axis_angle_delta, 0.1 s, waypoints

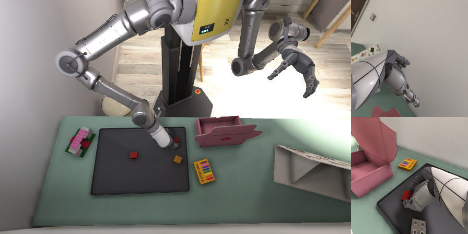R 401 -326 24, 3 50 -86, 100 -6 0, 15, tips 15 28 134, 16 72 136, 7 47 80, -11 43 71. L 525 15 440, 47 -86 -20, -88 -46 -10, 104, tips 9 10 133, 25 -112 135, 6 -113 135, -11 -113 131. Base. Camera 677 -520 943, -38 25 -89, 47 88 5

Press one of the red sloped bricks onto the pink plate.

right position: -0.2 -0.2 0.9; rotation: -0.10 -0.07 -0.99 0.7; gripper: 0.1; thumb: 0.3 3.3 -1.2; index: 0.5 -3.1 -1.3; middle: 0.0 0.0 -0.3; ring: 0.0 0.0 -0.3
left position: 0.0 -0.1 0.0; rotation: -0.76 -0.65 -0.03 0.1
base: 0.0 -0.1 0.0
